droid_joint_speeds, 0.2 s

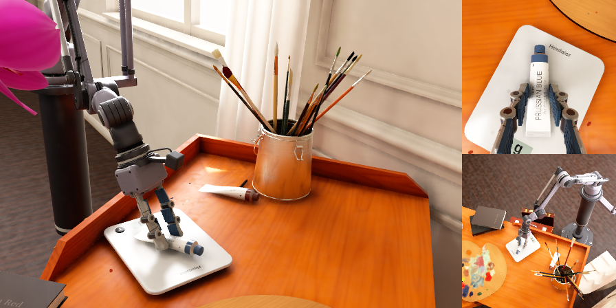R joints 5 58 143 14 66 -33, 636 0 44, 42 19 -89, 43 -90 0, 32. Camera 1253 -318 516, -74 54 -41, 57 82 5

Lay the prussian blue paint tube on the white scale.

[0.00, 0.05, 0.03, 0.00, 0.00, 0.00, 0.79]
